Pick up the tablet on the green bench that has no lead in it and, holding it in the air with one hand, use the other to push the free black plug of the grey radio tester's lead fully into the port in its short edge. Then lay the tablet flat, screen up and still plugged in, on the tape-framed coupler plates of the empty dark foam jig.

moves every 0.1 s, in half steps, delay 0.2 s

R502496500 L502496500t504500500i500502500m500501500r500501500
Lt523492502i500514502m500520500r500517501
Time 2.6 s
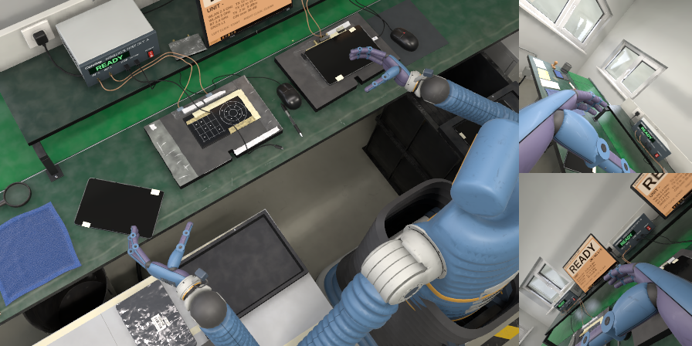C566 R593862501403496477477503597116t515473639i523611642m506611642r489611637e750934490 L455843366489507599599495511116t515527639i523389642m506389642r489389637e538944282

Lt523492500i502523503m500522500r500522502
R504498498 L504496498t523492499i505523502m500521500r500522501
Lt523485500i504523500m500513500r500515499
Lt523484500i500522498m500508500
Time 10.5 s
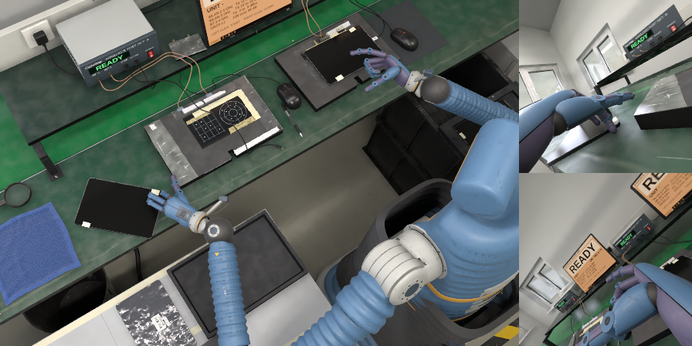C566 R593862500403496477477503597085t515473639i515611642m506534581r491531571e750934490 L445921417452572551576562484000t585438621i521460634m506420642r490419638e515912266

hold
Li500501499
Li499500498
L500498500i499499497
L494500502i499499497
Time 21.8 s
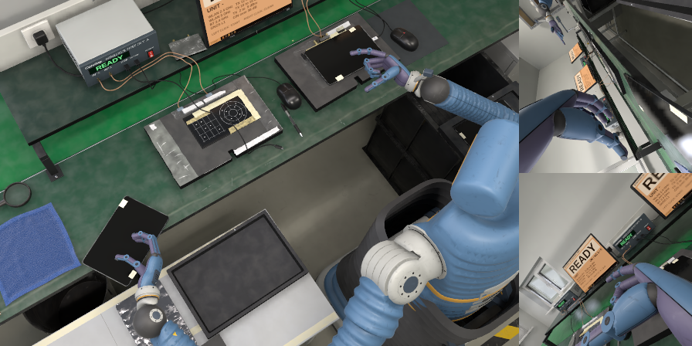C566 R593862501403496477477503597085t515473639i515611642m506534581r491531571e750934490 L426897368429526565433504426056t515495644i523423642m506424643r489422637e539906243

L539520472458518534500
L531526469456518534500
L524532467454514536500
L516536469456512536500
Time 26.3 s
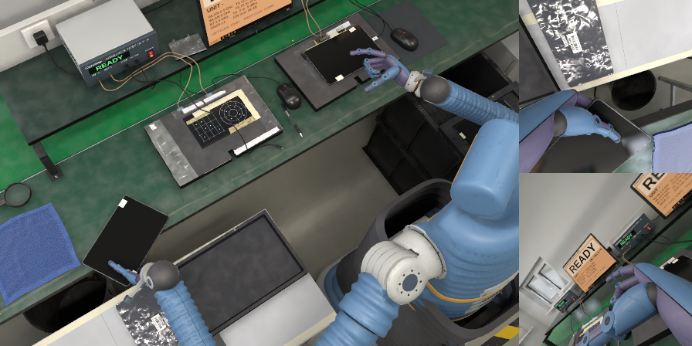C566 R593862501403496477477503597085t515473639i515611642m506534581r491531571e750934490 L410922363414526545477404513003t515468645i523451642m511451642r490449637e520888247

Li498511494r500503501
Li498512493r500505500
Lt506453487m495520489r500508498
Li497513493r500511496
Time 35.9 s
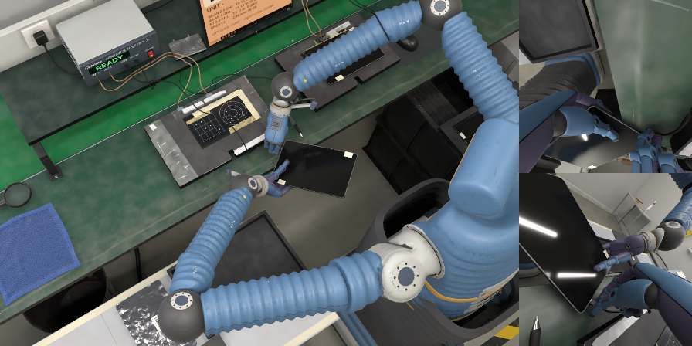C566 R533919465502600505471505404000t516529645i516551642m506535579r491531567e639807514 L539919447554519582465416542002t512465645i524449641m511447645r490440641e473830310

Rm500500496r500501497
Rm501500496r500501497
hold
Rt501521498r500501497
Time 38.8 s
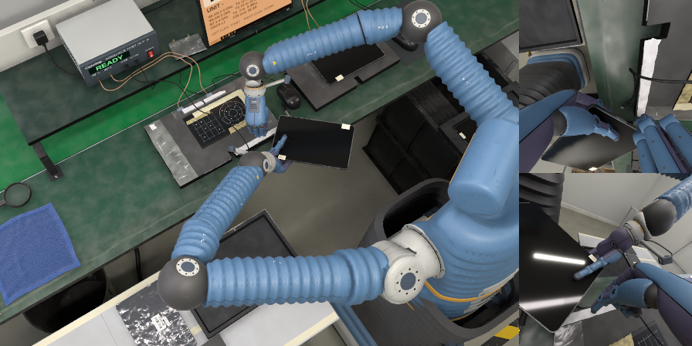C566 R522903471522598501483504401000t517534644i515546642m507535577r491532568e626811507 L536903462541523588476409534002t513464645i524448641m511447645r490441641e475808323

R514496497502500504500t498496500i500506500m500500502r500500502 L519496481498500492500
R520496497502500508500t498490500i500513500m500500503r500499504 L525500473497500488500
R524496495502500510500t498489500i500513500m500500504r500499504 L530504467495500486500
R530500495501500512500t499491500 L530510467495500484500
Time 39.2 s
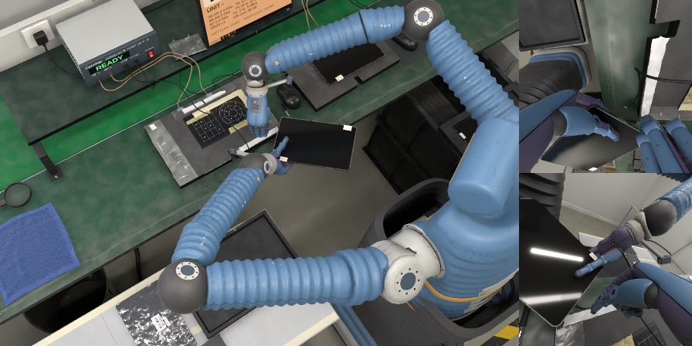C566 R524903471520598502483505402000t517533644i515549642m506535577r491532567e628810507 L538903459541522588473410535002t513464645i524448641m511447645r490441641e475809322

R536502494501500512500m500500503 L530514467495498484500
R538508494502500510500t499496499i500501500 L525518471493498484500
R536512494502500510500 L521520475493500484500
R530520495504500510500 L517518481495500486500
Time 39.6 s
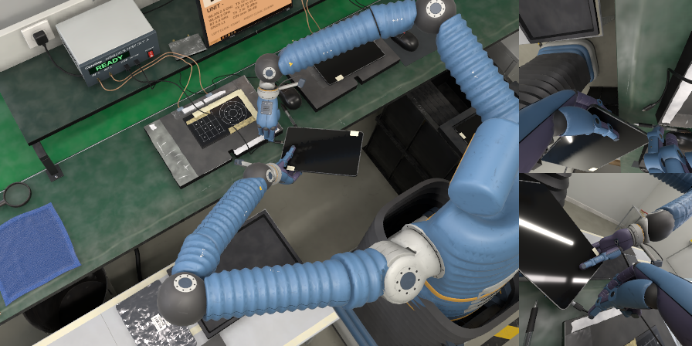C566 R529904470511599503483505402007t517525644i515560642m506533580r491531570e635807512 L544907452543522588464415538002t513464645i524448641m511447645r490441641e474815316

R522524497504500510500 L511514486497500488500
R514522495502500510500 L506506494
R510518498502500508500m499501502
R506510500
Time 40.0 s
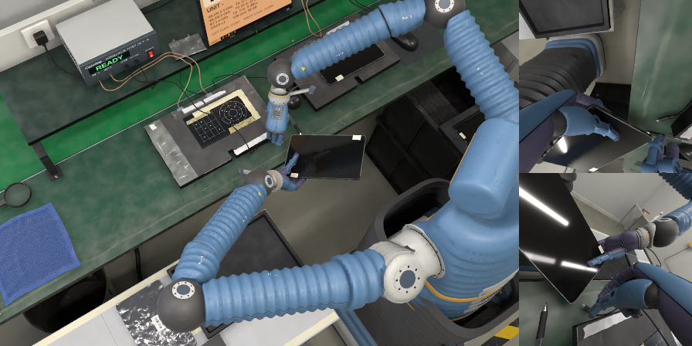C566 R534910469504600505483506402006t517526644i515561642m506533581r491531570e642806515 L546911449544521587457420541002t513464645i524448641m511447645r490441640e474821314

R504502498500500502500 L504494498
Rm500501501
hold
hold
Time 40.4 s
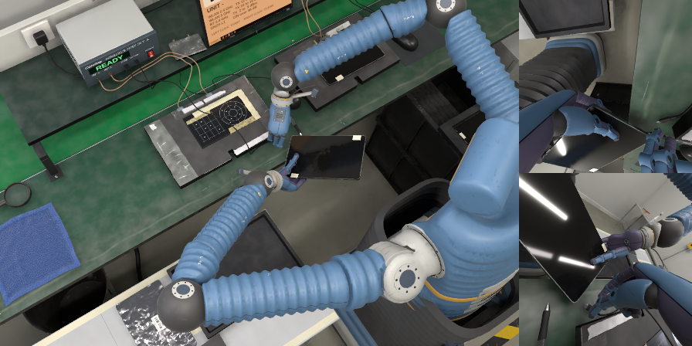C566 R535912469501600505482505402007t517526644i515561642m505534582r491531570e643807517 L547911449544521587457420541002t513464645i524448641m511447645r490441640e474822314

hold
R502504502
R500512504500502500500
R500520502
R500522500
R502518500
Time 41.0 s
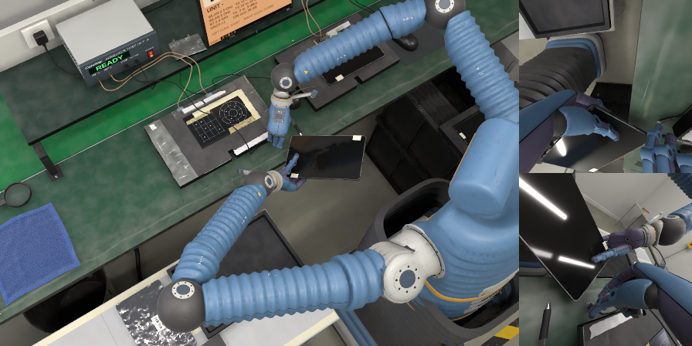C566 R535914470501600505482505402007t517526644i515561642m506534582r491531570e643808517 L547911449544521587457420541002t513464645i524448641m511447645r490441640e474822314

R502512500
R498506496
R494502492
R497498488m501500500
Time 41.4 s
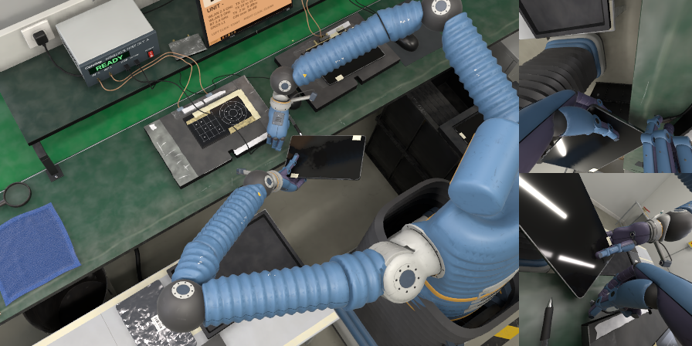C566 R534918469501600505481505402007t517526644i515561642m506534582r491531570e642811517 L547911449544521587457420541002t513464645i524448641m511447645r490441640e474822314

R503496486
R507496486
R507496488
R502494494
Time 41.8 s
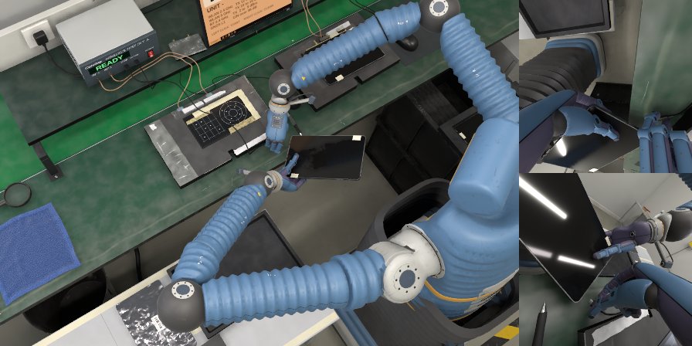C566 R534919467501600505482505402007t517526644i515561642m506534581r491531570e640811516 L547911449544521587457420541002t513464645i524448641m511447645r490441640e474822314

R500490502
R496486504m500501501
R496484502
R498488500
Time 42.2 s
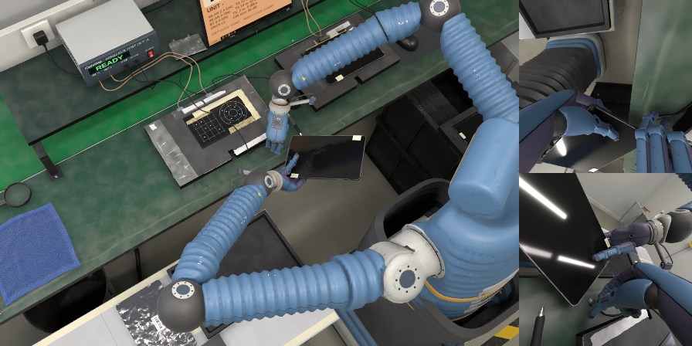C566 R534918467501600505481505402007t517526644i515561642m506534581r491531570e640811516 L547911449544521587457420541002t513464645i524448641m511447645r490441640e474822314

hold
Rm499500501
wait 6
L494496498
R502498500500502500500 L484498497500504498500
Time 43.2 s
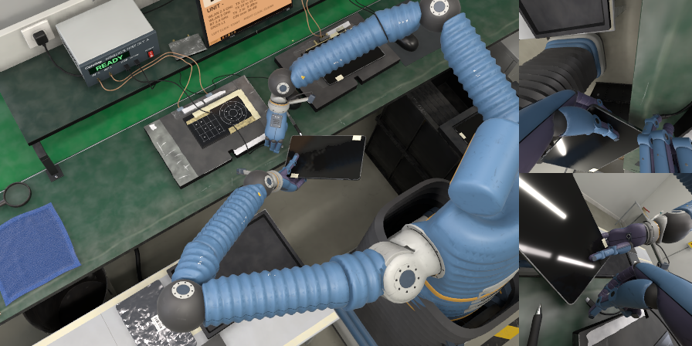C566 R533917467501600505481505402007t516526644i515561642m506534582r491531570e640810516 L547911449544521587457420541002t513464645i524448641m511447645r490441640e474822314

R502502500 L474502499500506498500
R504504500500504502500 L470506499500506498500
R504504500m501501500 L478510499500506500500
R502502500500504500500 L488510499
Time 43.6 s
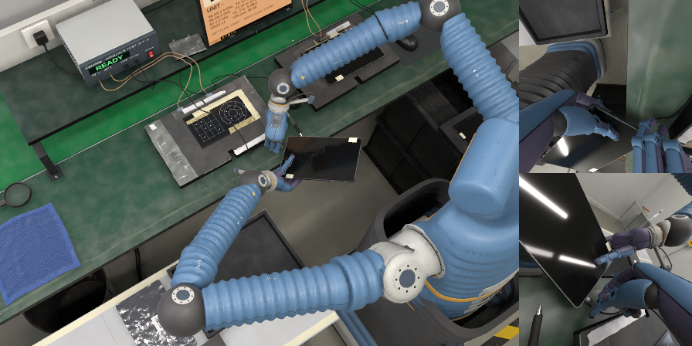C566 R533917467501600505480505402007t516526644i515561642m506534582r491531570e640810516 L542912449547521586459419542002t513464645i524448641m511447645r490441640e474824312

R502502498500504500500 L498510500
R502502498 L502510498
R504500498500502500500 L504508498
R502498500500504500500 L504508498
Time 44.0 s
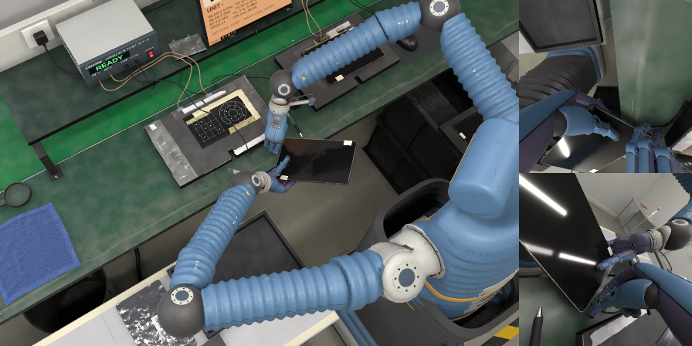C566 R533919467501600505477505403007t517526644i515561642m506535582r491531570e640811516 L540916449549521585460419543002t513464645i524448641m511447645r490441640e473826312

R502498500m500500501 L504504498
hold
hold
hold
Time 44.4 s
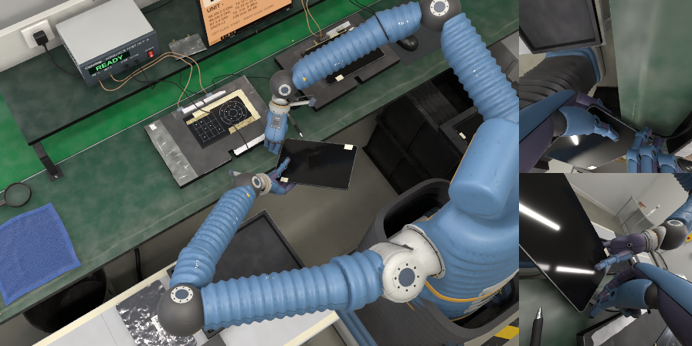C566 R533919467501600505476505403007t517526644i515561642m506534582r491531570e640810516 L540918449548521585460419543002t512465645i524449641m511447645r490440641e473827312

hold
Rt499503499i500497501
Rt499505499i500496500
R502500500t499499499i500495500m500500499
Ri500494500
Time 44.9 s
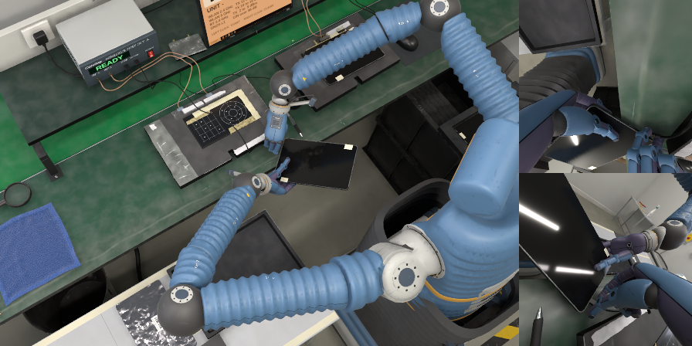C566 R533919467501600505476505403005t517527644i515560642m506534582r491531570e640810516 L540918449548521585460419543002t512465645i524449641m511447645r490440641e473827312

hold
R504500500i500494500
Ri500493499
Rt498498500i500492499m500500499
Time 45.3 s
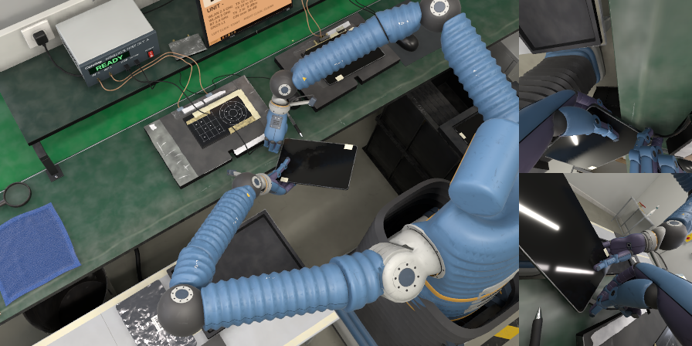C566 R533919467501600505476505403002t517528644i515556643m506534581r491531570e640811516 L540918449548521585461419543002t512465645i524449641m511447645r490440641e473827312

Rt499506500i501493497
Rt499516499i502487494m500500496r500501497
Rt500525498i503481490r500500496
Rt501525498i503480490m500500496r500500496
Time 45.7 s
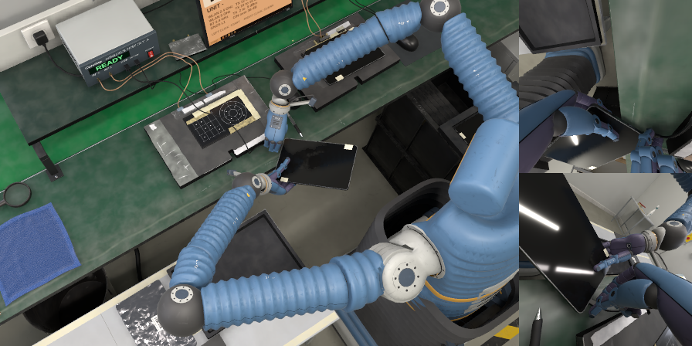C566 R533919466501600505476505403001t516527644i515552643m506534581r491531570e640811516 L540918449548521585461419543002t512465645i524449641m511447645r490440641e473827313

Ri503479490m500500496r500501496
Rr500501496
Rm501500496r500501497
Rr500501497
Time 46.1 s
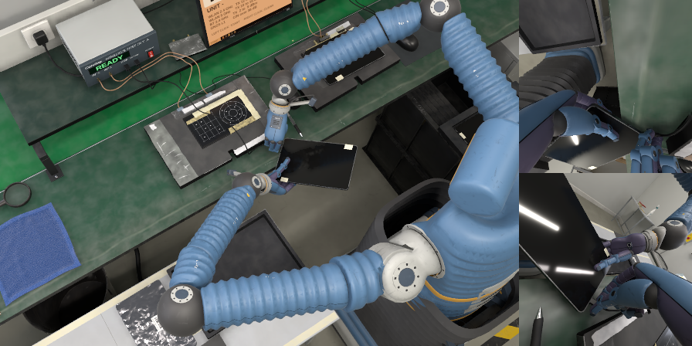C566 R533919467501600505476505403000t516530645i515552642m506535579r491532565e640811516 L540918449548521585461419543002t512465645i524449641m511447645r490440641e473827312

hold
Rm500500496r500501497
hold
Rr500501498
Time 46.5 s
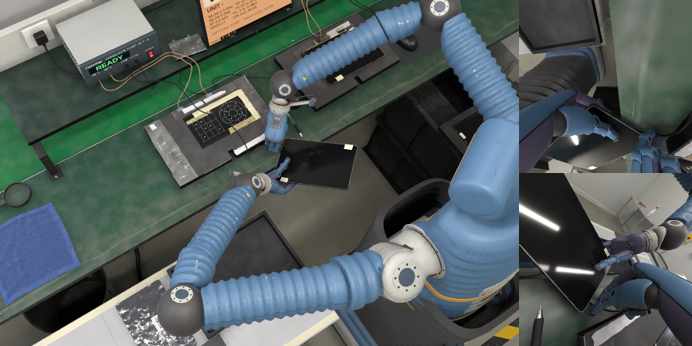C566 R533919467501600505476505403000t516530645i515552642m507535578r491534561e640810516 L540918449548521585461419543002t512465645i524449641m511447645r490440641e473827312

hold
Rm500500496r500502499
hold
L504492498
L508484498500500502500
R502496500498498500500 L512474501502498504500
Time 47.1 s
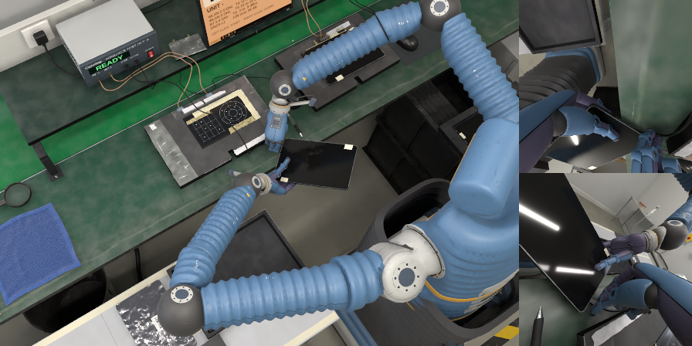C566 R533919467501600505476505403000t516530645i515552642m506535577r491536558e640810516 L540918449548521585460419543002t512465645i524449641m511447645r490440641e473827312

R500488500498498496500 L514464507504498506500
R498478500498498492500 L511460513504498508500e502478508
R496470502498498490500 L505462518504498508500e501472516
R490464504499496488500 L497466522504496506500e503472524
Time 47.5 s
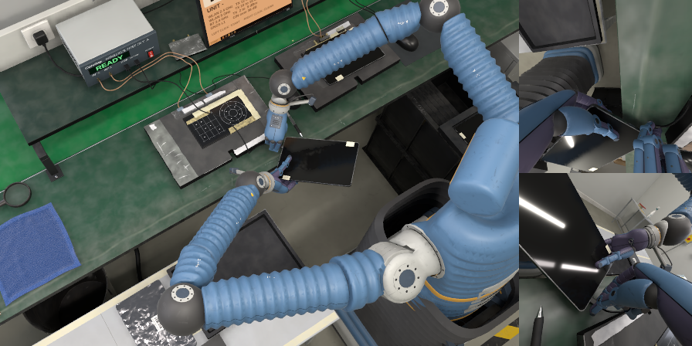C566 R533919467503600504477505403000t516530645i514552642m506535577r491536558e640811516 L541914449547522586464416541002t513464645i524448641m511447645r490441641e474823313

R484458507497496488500 L493468528504496506500e501476524
R477456511497496488500 L491470530504498508500e501478526
R471460513499496488500 L488474531504498508500e501480528
R467466512499496488500 L486478533504496508500e501482530
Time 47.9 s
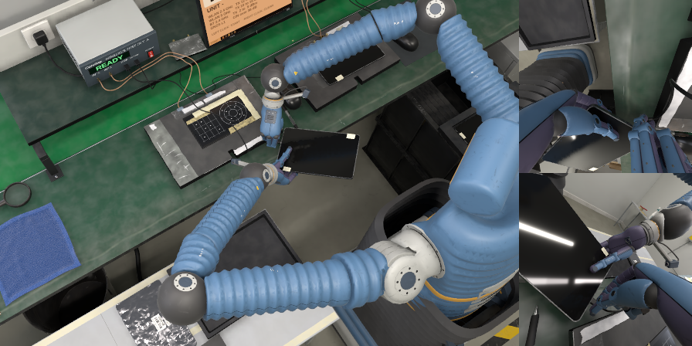C566 R531911468511599503480505402000t516530645i514552642m506535577r491536558e636809513 L540907454543522587469413538002t513464645i524448641m511447645r490441641e474814317

R465464514497498488500 L484476535506496508500e501482528
R467470516497498488500e455540478 L486478531506498508500e503480530
R467476514499496488500i504480491m500500496e455558484 L489484527504498506500e503482530
R473482513498496490500e459558482 L489486523504496506500e503486524
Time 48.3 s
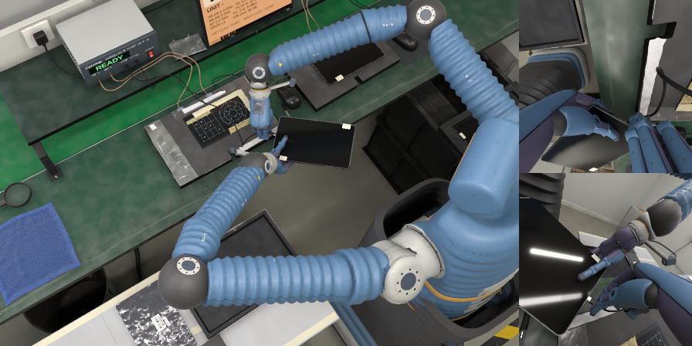C566 R524904471520598501482504402000t516530645i514552642m506535577r491536558e628810508 L537903462540523589476409534002t513464645i524448641m511447645r490441641e476806324

R480484509498498492500e463546482 L491488518504496506500e501492518
R490490506500498494500e471534485 L498490508e500502510
R498492500 L502492502502500500500e494516498
R502496498 Le492526496
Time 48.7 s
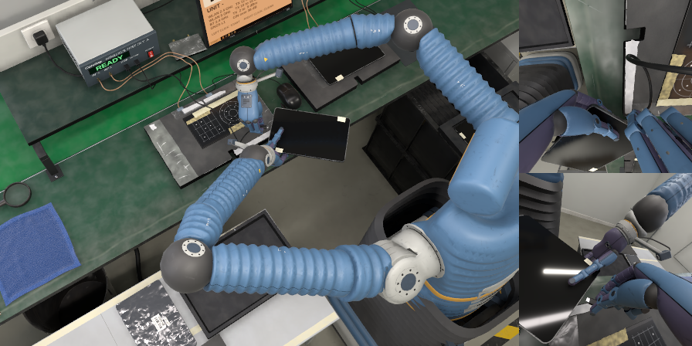C566 R518900474528596499485504401000t516531645i518553643m506535576r491536558e622819506 L533901467536523590481407531002t513464645i524448641m511447645r490441641e478798331

Le490526492
Rt503522497m501500496 Le490526494
Le490526492
R502496500 Le490528492
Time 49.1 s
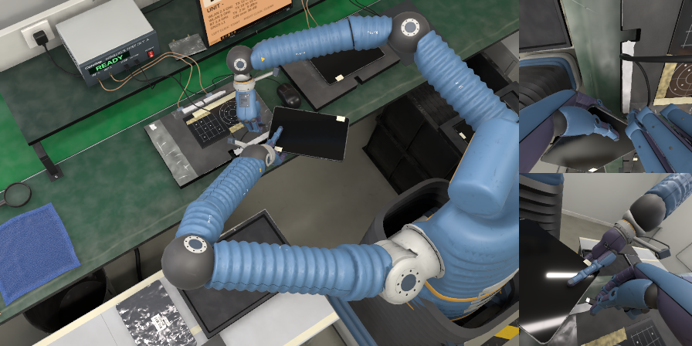C566 R517900474529596500486504401000t516531645i518553643m506535576r491536558e621820505 L533901468536522591482406530002t513464645i524448641m511447645r490441640e478797332

Le490528492
Le492522494
R502496498500502500500t503527497i500475488m500500496 Le490526492
R504498500498508500500t504538493i502467481 Le490528494
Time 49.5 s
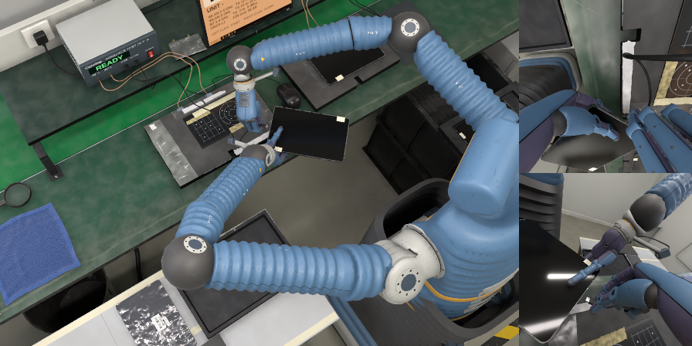C566 R517900474529596500486504401000t517531644i518553643m506535575r491536558e621820505 L533901468536522591482406530002t513464645i524448641m511447645r490441640e478797332

R506498502498514500500t505539493i502465480e507526512 Le490528492
R508498502498518500500t505539492i503465479m501500496e515536521 Le490528492
R510498502498522500500i505465480e517530521 Le492528496
R508496502498522500500t501538492m500500496e515514515 Le492524494
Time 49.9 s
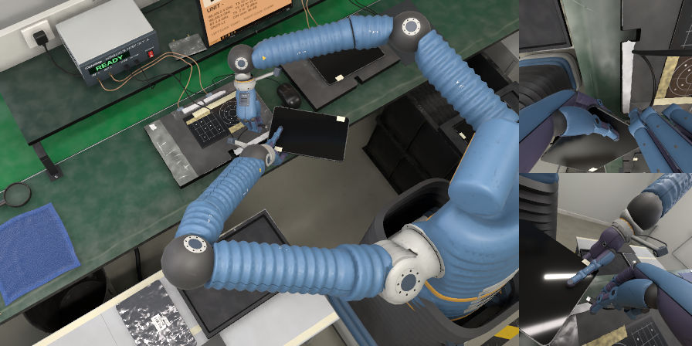C566 R517900474529596498480504402000t517532644i516553643m506535573r491536558e622821506 L533901468536522591482406530002t513464645i524448641m511447645r490441640e478797332

R506496502498518500500e508508508 Le490526492
Rt498537492m500501497 Le490528492
Le490526492
Le490526494
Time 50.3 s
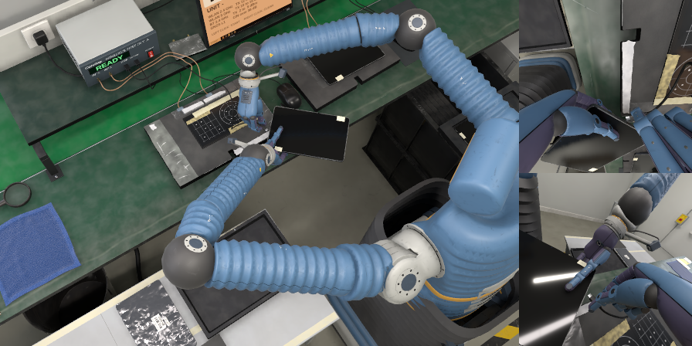C566 R518900474529595492466502406000t521533644i515553643m507535569r491536558e627824511 L533901468536522591482406530002t513464645i524448641m511447645r490441640e478797332

Rt498537492m500501498 Le490526494
Le490526492
Le492526496
Le492526494
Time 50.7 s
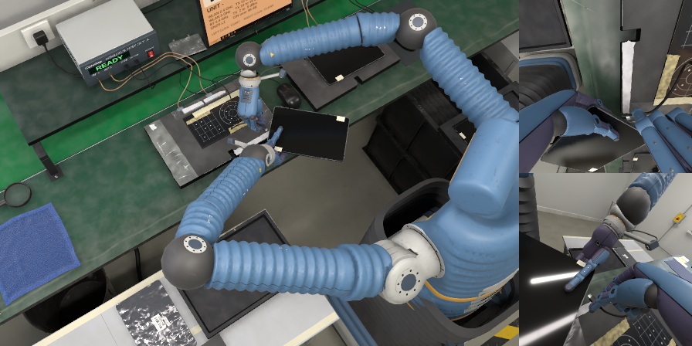C566 R518900474529595492465502406000t520533644i515553643m507536568r491536558e627824511 L533901468536522591482406530002t513464645i524448641m511447645r490441640e478797332

Le492526496
Le490526492
Le490526492
Rt498536493i506464479 Le490526492
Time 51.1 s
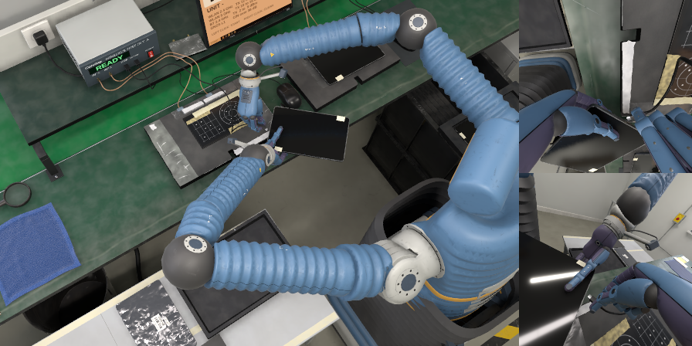C566 R518901474529595492465502406000t519533644i515554643m507537567r491536558e627824511 L533901468536522591482406530002t513464645i524448641m511447645r490441640e478797332

Le490526492
Le490526492
Le490526492
Le492524496
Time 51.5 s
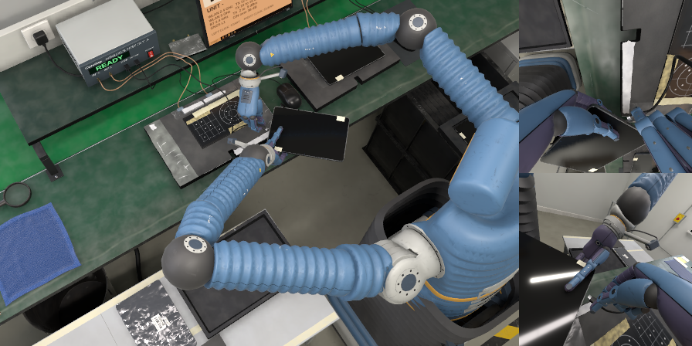C566 R518900474529595492465502406000t518533644i515554643m507537567r491536558e627824511 L533901468536522591482406530002t513464645i524448641m511447645r490441640e478797332

Le492524496
Le490526492
Le490528492
Le490526492
